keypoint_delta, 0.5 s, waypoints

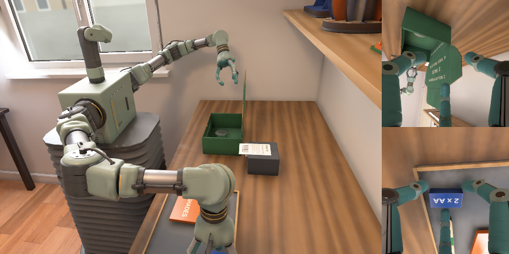R 18 593 435, 0 100 0, -70 0 71, 61, tips 0 -39 146, 33 19 146, -33 19 147. L 168 410 1281, 14 77 -63, 71 36 61, 68, tips 0 42 146, 36 -21 146, -36 -21 146. Base. Camera 622, -3 46 89, 100 7 0

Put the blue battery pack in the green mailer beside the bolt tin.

R500505500493499507507500493t500505501i496498501m505497500 L500500500503502503497498498t500500500i500500500m500500500 B500500500
